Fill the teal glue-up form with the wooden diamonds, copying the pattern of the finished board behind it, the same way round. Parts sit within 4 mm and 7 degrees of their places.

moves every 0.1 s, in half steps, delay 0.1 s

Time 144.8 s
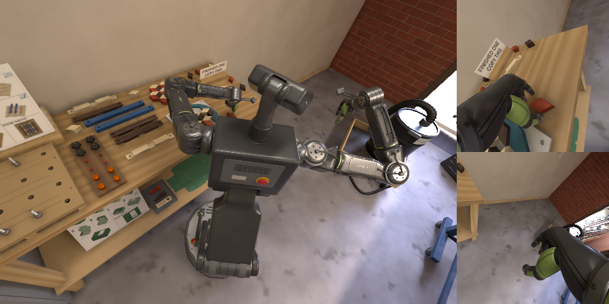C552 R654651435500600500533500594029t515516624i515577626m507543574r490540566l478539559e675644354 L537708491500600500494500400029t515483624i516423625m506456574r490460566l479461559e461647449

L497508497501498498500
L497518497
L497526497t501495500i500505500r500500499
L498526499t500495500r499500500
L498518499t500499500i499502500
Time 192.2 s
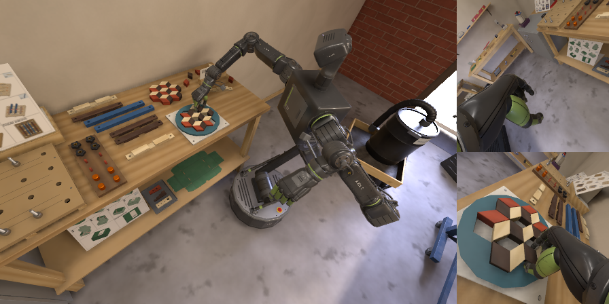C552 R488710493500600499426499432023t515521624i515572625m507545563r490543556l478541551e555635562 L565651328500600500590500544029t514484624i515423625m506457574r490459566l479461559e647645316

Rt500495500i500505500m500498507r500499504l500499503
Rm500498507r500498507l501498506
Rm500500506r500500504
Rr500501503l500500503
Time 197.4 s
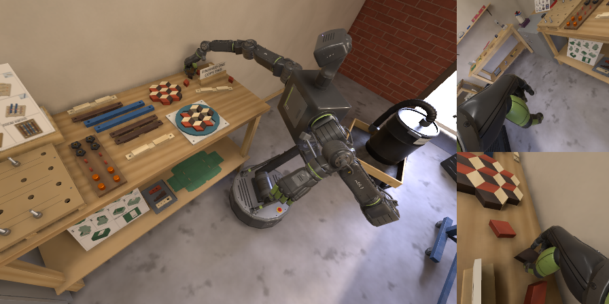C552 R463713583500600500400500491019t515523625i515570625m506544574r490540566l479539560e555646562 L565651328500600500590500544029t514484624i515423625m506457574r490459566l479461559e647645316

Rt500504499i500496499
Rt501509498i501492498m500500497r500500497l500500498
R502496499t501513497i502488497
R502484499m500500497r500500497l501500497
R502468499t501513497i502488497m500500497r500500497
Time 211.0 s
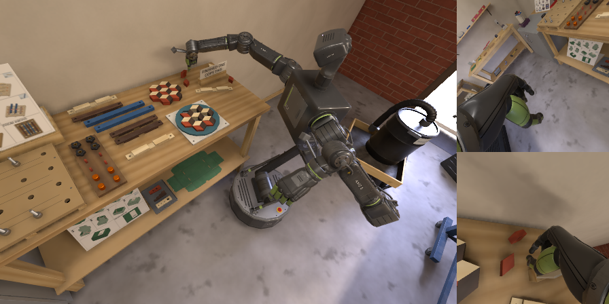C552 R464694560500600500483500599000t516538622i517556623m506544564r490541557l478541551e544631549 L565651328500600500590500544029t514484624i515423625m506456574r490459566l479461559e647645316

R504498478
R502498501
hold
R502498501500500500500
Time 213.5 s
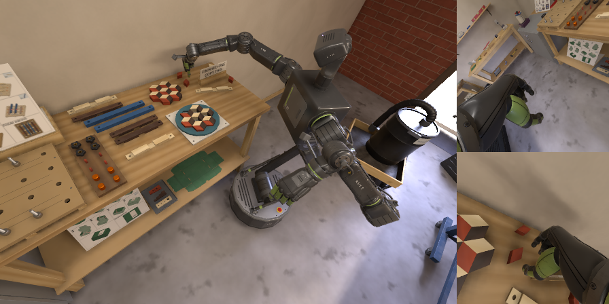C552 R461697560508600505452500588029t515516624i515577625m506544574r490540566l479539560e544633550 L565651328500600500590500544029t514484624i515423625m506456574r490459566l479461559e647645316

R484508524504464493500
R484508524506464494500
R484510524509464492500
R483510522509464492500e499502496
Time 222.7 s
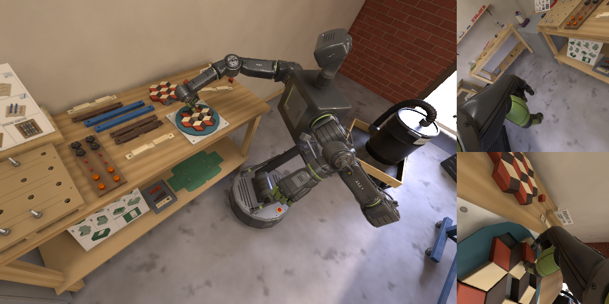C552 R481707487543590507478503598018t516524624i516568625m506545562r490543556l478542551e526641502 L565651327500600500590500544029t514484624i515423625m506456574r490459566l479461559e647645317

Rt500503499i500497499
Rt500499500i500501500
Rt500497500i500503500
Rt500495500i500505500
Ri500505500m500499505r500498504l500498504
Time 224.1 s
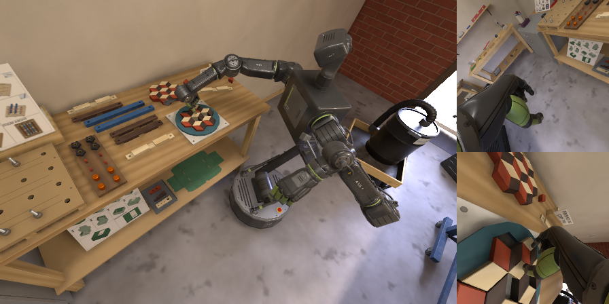C552 R481707487543590507478503598026t515518624i515575625m506543574r490541565l478540558e526641502 L565651327500600500590500544029t514484624i515423625m506457574r490459566l479461559e647645317

R503470503
R505454510499502502500l500499501
R506448523499504504500
R506464544498508506500
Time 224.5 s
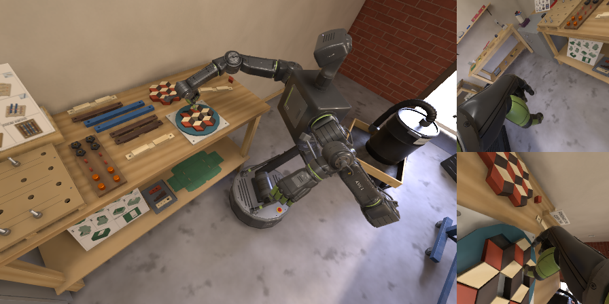C552 R482700488542590507479502598029t515516624i515577625m506543574r490540566l479539559e527637504 L565651327500600500590500544029t514484624i515423625m506457574r490459566l479461559e647645317

R506486564500510506500e509478553
R501498586500510508500
R495498599498510508500
R491496606500512508500
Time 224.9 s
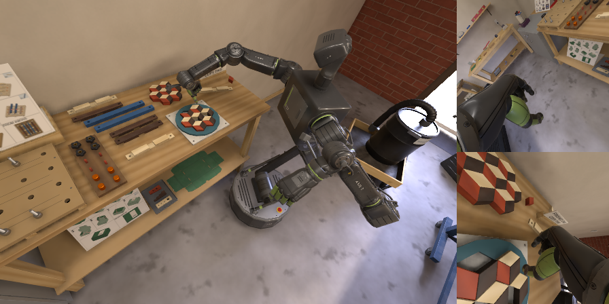C552 R481697505537593503487502599029t515516624i515577625m506543574r490540566l478539560e529632520 L565651327500600500590500544029t514484624i515423625m506456574r490459566l479461559e647645316

R486498607500510508500
R483498606500510508500
R479498602500510508500e514500536
R479498602502510509500e512504529
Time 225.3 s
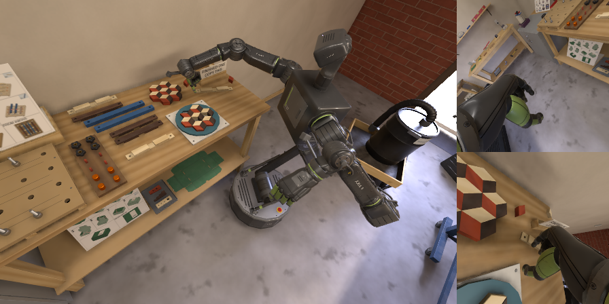C552 R477697527532595499494502600029t515516624i515577625m506543574r490540566l478539560e533633531 L565651328500600500590500544029t514484624i515423625m506456574r490459566l479461559e647645316

R479498602501510511500e509508526
R481500603502510509500e507510517
R483496604502510509500
R488498603502510509500
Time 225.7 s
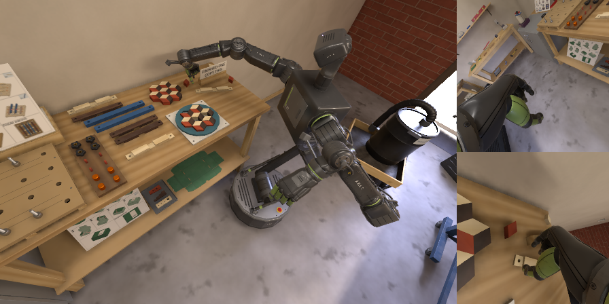C552 R472697550526597498502502600029t515516624i515577625m506543574r490540566l478539560e534635535 L565651328500600500590500544029t514484624i515423625m506457574r490459566l479461559e647645317

R492498602501510511500
R500498604503510511500
R508496605503510509500
R517496603502510509500
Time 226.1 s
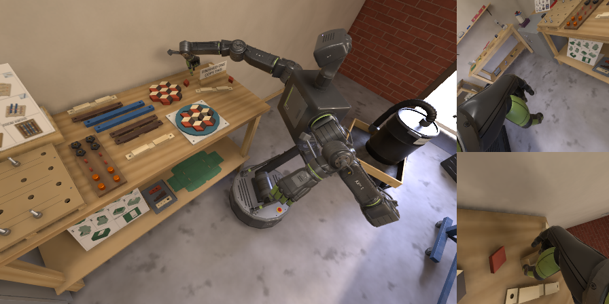C552 R471697572519598497510501599029t515516624i515577625m506543574r490540566l478539560e535639537 L565651328500600500590500544029t514484624i515423625m506456574r490459566l479461559e647645316

R524498599502510509500
R535498598503510509500
R542498594503510509500
R552498591503510509500
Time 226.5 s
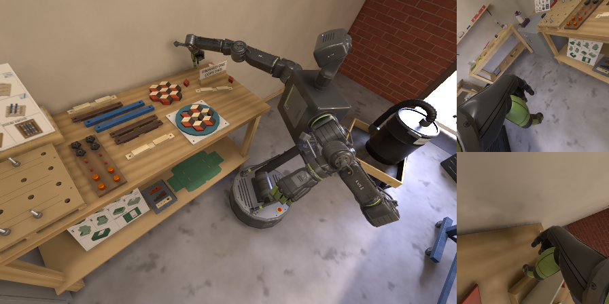C552 R477697593512599497517501598029t515516624i515577625m506543574r490540566l478539560e539641544 L565651328500600500590500544029t514484624i515423625m506456574r490459566l479461559e647645316

R559502587503510509500e549484565
R565512580502510509500
R568524573502510509500
R562532563504510507500
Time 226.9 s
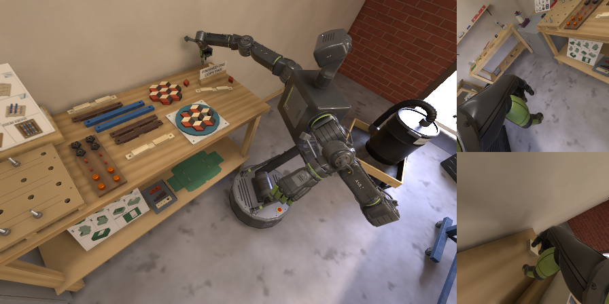C552 R489700611505600498525501597029t515516624i515577625m506543574r490540566l478539560e551639559 L565651328500600500590500544029t514484624i515423625m506457574r490459566l479461559e647645316

R555534552504510507500
R541528536502508507500
R528518523503508505500
R514508508501504502500
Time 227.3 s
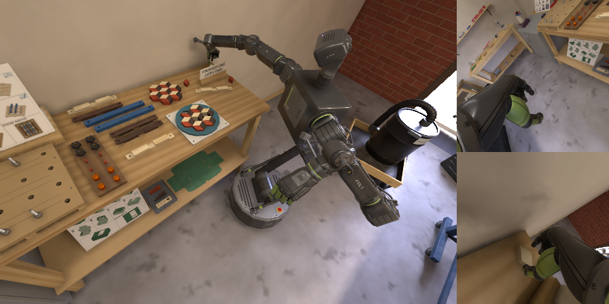C552 R498707620500600500531500595029t515516624i515577625m506543574r490540566l478539560e559641565 L565651328500600500590500544029t514484624i515423625m506456574r490459566l479461559e647645316

R506500502
hold
hold
hold
hold
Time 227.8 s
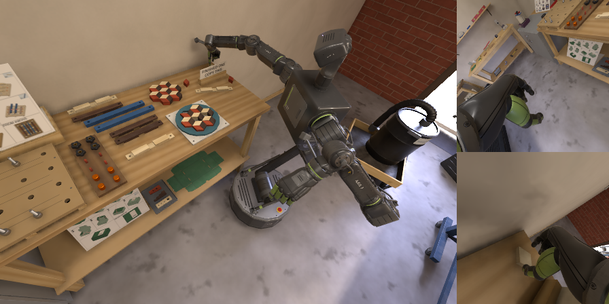C552 R499707621500600500532500595029t515516624i515577625m506543574r490540566l478539560e560641565 L565651328500600500590500544029t514484624i515423625m506457574r490459566l479461559e647645316

R503496497
R501496496
hold
hold
R502498499
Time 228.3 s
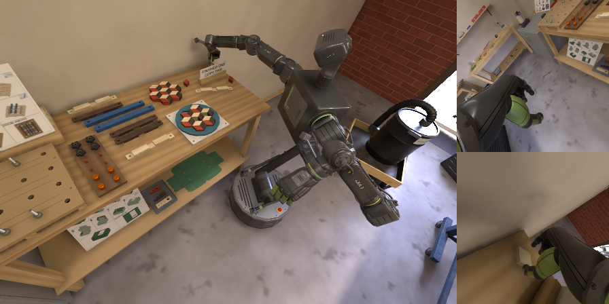C552 R499707620500600500532500595029t515516624i515577625m506543574r490540566l478539560e560641565 L565651328500600500590500544029t514484624i515423625m506457574r490459566l479461559e647645316

hold
hold
R501508498
R501518496t500501500
R501522496t500505500i500495500r500500499l500500499
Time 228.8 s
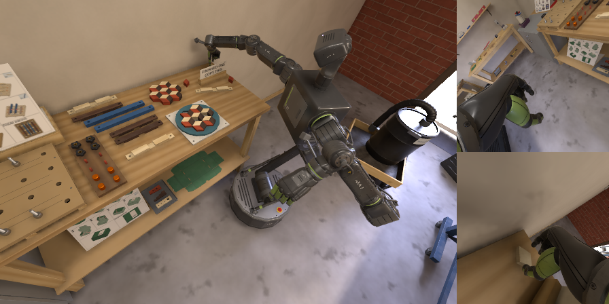C552 R499709620500600500532500595029t515516624i515577625m506543574r490540566l478539560e559642565 L565651328500600500590500544029t514484624i515423625m506457574r490459566l479461559e647645316

R501522498r500501500l501500500
R500516500t500502500i500499500r500501500
R502508499t500506499i500495499m500500499r500500499l500500499
Rt500504500i500495500m500501500r500499500l500501500
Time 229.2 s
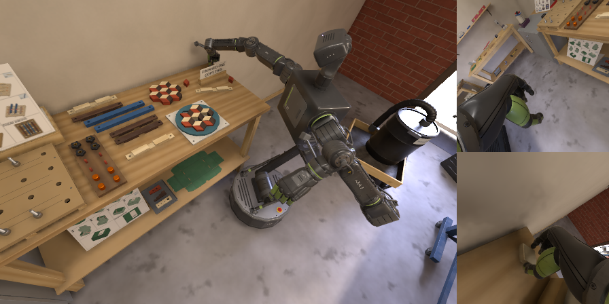C552 R499713620500600500532500595023t515520624i515573625m506543574r490541566l479539560e558643565 L565651328500600500590500544029t514484624i515423625m506456574r490459566l479461559e647645316

Ri500496500l500500501
Rt500499500i499500500m500500501r500500501l500500501
Rt500505499i500496499m500500499r500501499l500500499
R500496500t501510498i501491498m500500497r500500497l501500497
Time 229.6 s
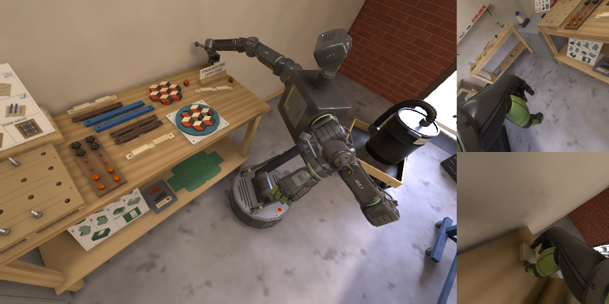C552 R499713620500600500532500595020t515523624i515570625m506544574r490540566l479539560e559643565 L565651328500600500590500544029t514484624i515423625m506457574r490459566l479461559e647645316

R500484500t501512498i502489498r500500497
R501470498t501512497i502488497m500500497r500500497l501500497
R496454493499494502500i501488497m500500497r500500497
R488446486500486500500m500500497r500500497l500500498
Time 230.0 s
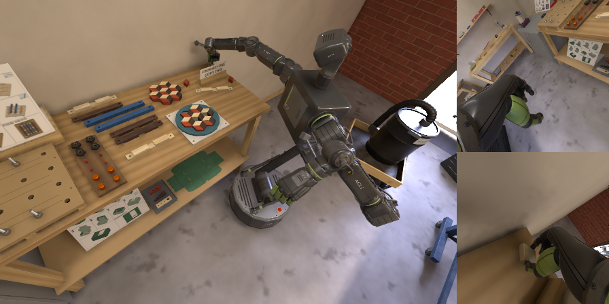C552 R499709620500600500531500595017t515525624i516569625m507544570r490540562l479539556e560641566 L565651328500600500590500544029t514484624i515423625m506457574r490459566l479461559e647645316

R471452472500478500500m500500497r500500497l500500498e505476504
R451464456500472500500e494480494
R433480438500470500500m500500497r500501497l500501498e474486482
R426492427500470500500
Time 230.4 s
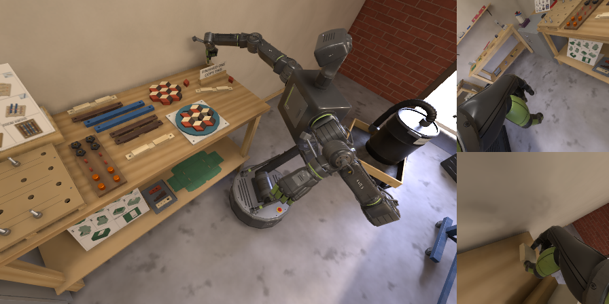C552 R492701614500600500517500599017t515525624i515569625m507544567r490540559l479539554e561637566 L565650328499600500590500544029t514484624i515423625m506457574r490459566l479461559e647645316

R424498420500470500500m500500497l500501498
R427498417502470501500
R432496413501470502500t500512498m500501498r499501499l500501499
R437496410499470502500
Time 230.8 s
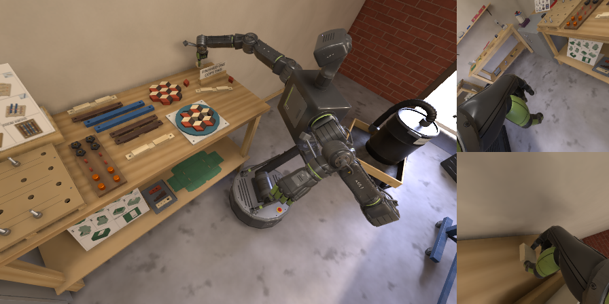C552 R474700595500600500491500600017t515525624i515569625m507544563r490541557l479541552e551637559 L565651328500600500590500544029t514484624i515423625m506457574r490459566l479461559e647645316

R444496408500470500500e469492470
R449498405500470500500r500502499e473490471
R452496402499470502500e475494473
R459496400500470500500e475492472
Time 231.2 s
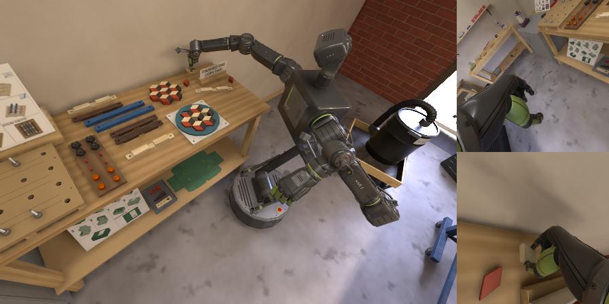C552 R462700575500600500469500595017t515525624i515569625m507545563r490542556l478541551e546635552 L565651328500600500590500544029t514484624i515423625m506457574r490459566l479461559e647645316

R469498396500470500500
R474496394498470501500
R480496394498472501500
R489498392500470500500
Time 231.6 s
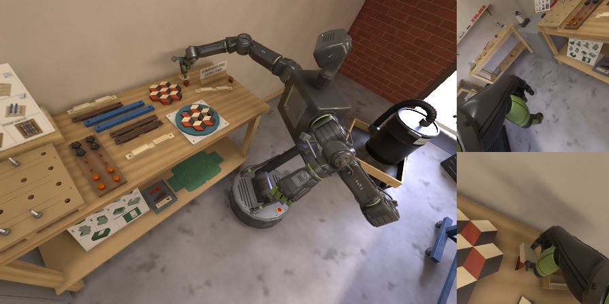C552 R456700555500600500451500587017t515525624i515569625m507545563r490543556l478541551e543634549 L565651328500600500590500544029t514484624i515423625m506456574r490459566l479461559e647645316

R495498392500470500500e487486479
R501498392500470500500
R508498390500470500500
R514498391498470499500
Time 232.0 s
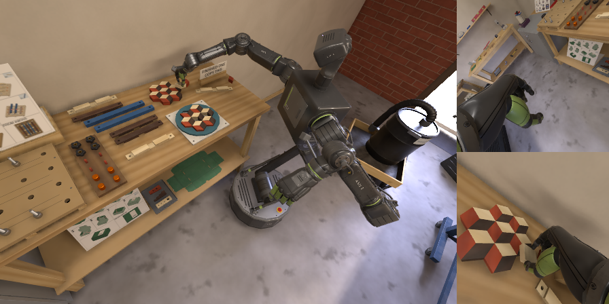C552 R455700528500600500431500572017t515525624i515569625m507545563r490543556l478541551e539632543 L565651328500600500590500544029t514484624i515423625m506457574r490459566l479461559e647645316

R520496393498470499500
R526498395500470500500e488488478
R529498396500470500500e489484476
R533498399500470500500
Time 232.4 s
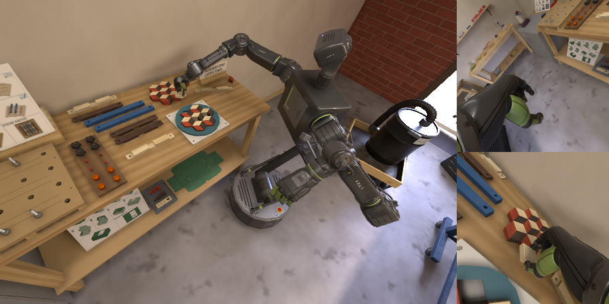C552 R459700505500600500416499555017t515525624i515569625m507545563r490543556l478541551e537629539 L565651328500600500590500544029t514484624i515423625m506457574r490459566l479461559e647645316

R534498410498470499500
R531500426498472499500
R524502449500476500500
R518506468500480500500
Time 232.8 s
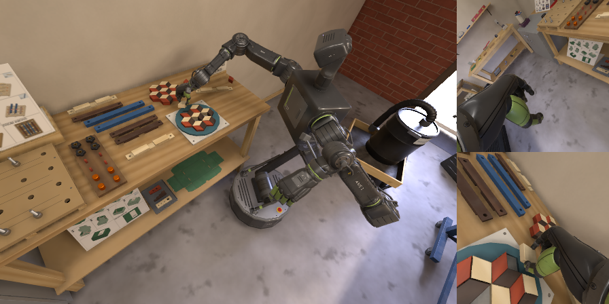C552 R466700486500600500407500536017t515525624i515569625m507545563r490543556l478541551e536629536 L565651327500600500590500544029t514484624i515423625m506457574r490459566l479461559e647645316

R508504486
hold
R501498502
hold
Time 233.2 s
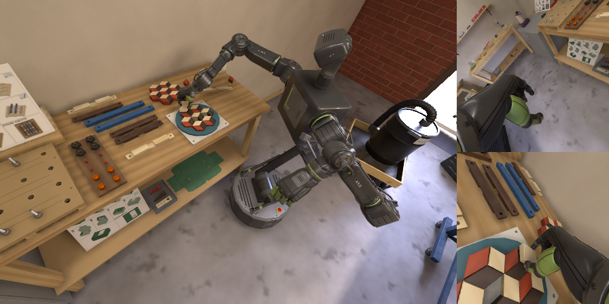C552 R467701483500600500405500530017t515525624i515569625m507545563r490543556l478541551e536630536 L565651327500600500590500544029t514484624i515423625m506457574r490459566l479461559e647645316

hold
hold
R503500505
hold
hold
R501498502
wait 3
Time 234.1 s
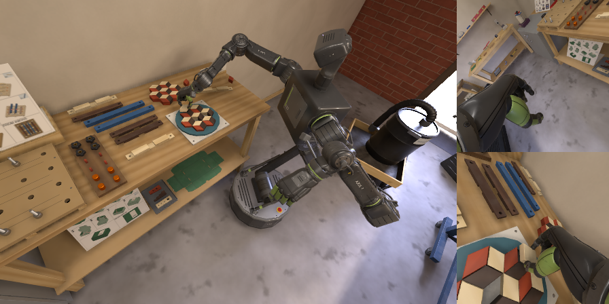C552 R468701484500600500405500530017t515525624i515569625m507545563r490543556l478541551e536630536 L565651327500600500590500544029t514484624i515423625m506457574r490459566l479461559e647645316

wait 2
R499502502498498499500
R499508502497498497500e497498495
R501512502
R502512501
R504514501
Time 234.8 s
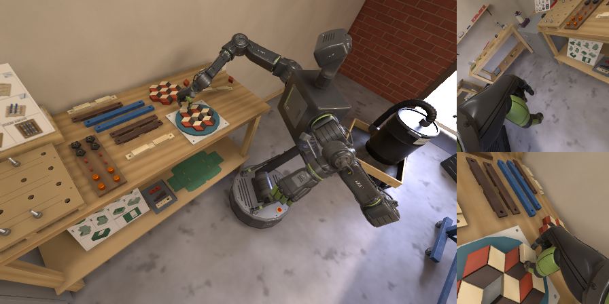C552 R467704484501600499404502529017t515525624i515569625m507545563r490543556l478541551e535630536 L565651327500600500590500544029t514484624i515423625m506457574r490459566l479461559e647645317

R504512501
R504510501
R502510501
hold
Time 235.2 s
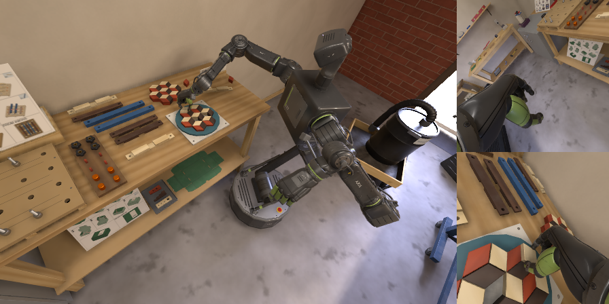C552 R468706483501600499404501529017t515525624i515569625m507545563r490543556l478541551e535631536 L565651327500600500590500544029t514484624i515423625m506457574r490459566l479461559e647645317

R501500502
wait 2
Rt500506499i501494499
Rt500501500i500499500
Rt500498500i500502500
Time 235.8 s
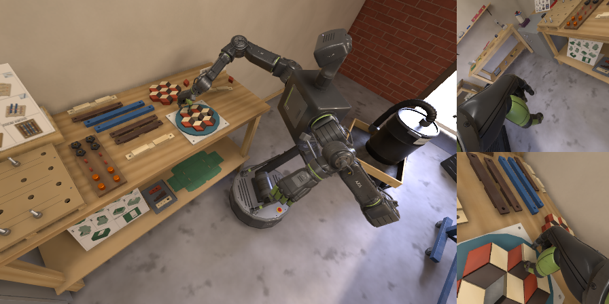C552 R468707483501600499404502529018t515524624i515569625m507545563r490543556l478541551e535632536 L565651327500600500590500544029t514484624i515423625m506457574r490459566l479461559e647645316

Rt500496500i500504500
Rt500496500i500504500
Rt500496500m500499502r500499502l500499502
Rm500499506r500498504
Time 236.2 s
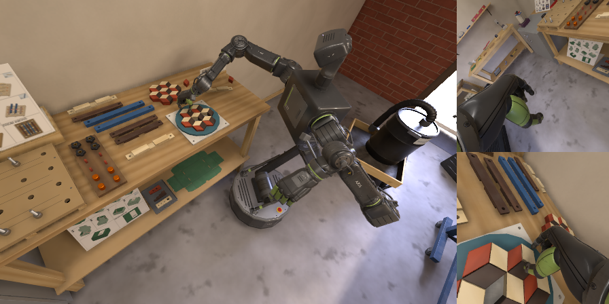C552 R468707483501600499404502529024t514520624i515574625m507545563r490543556l478541551e535632536 L565651327500600500590500544029t514484624i515423625m506457574r490459566l479461559e647645317

Ri500501500r500497505l501498505
Rm500500506r500499506l500499504
Rm500500506l500500502
Rt501500500r500501503l500500502
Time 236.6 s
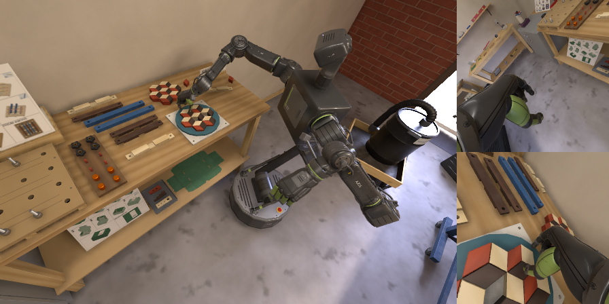C552 R468707483501600499404502529026t514519624i515575625m507544570r490540563l478539556e535632536 L565651327500600500590500544029t514484624i515423625m506457574r490459566l479461559e647645317

Rr500500502
Rr500500502
R501492502t500498500i500502500m500500501l501500502
R501482502
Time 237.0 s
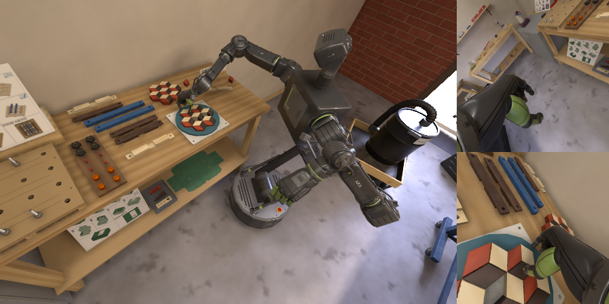C552 R468707484501600499404502529027t515518624i515575625m507544574r490541566l478539558e535631536 L565651327500600500590500544029t514484624i515423625m506456574r490459566l479461559e647645317

R503480505
R500488513502500499500
R497496530504500499500
R494498553504502499500
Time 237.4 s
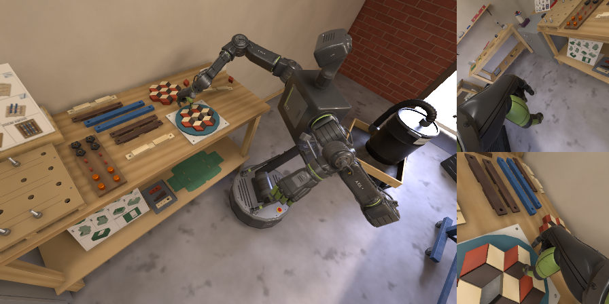C552 R468704485502600500404502529029t515517624i515577625m507544574r490541566l479539559e536630537 L565651327500600500590500544029t514484624i515423625m506457574r490459566l479461559e647645317

R494500574504502499500
R493498592506502500500e525498541
R493498605507502498500e529494542
R493498606505502497500
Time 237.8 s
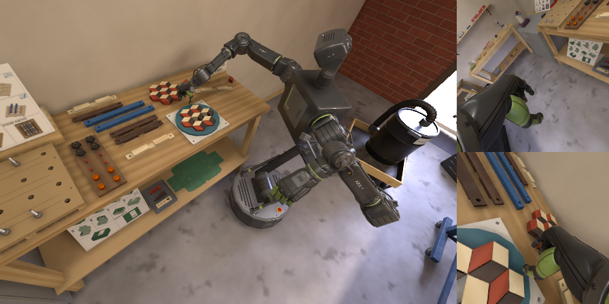C552 R465704505503600505405501531029t515517624i515577625m507544574r490541566l479539559e541630546 L565651328500600500590500544029t514484624i515423625m506456574r490459566l479461559e647645316

R491500604505502497500
R491500604506502500500
R491500604506502500500e526504531
R491498604507502498500e525502527
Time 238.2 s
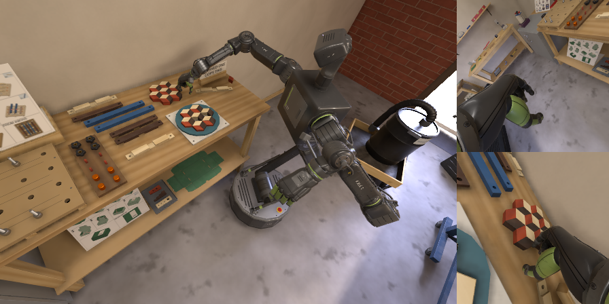C552 R463705528504600509405501532029t515517624i515577625m507544574r490541566l479539559e548632554 L565651328500600500590500544029t514484624i515423625m506457574r490459566l479461559e647645316

R492496602507502498500e519504520
R493500605507502498500e522518523
R491500598506502500500
R493502584506502500500
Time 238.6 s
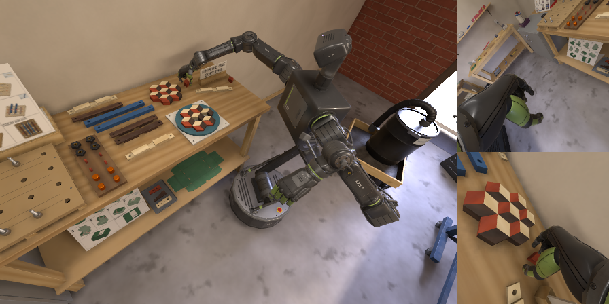C552 R461705547506599513406501533029t515517624i515577625m507544574r490541566l479539559e551634558 L565651328500600500590500544029t514484624i515423625m506457574r490459566l479461559e647645316

R495506563506502500500
R497510545504502499500
R501508525
R502502509502500501500
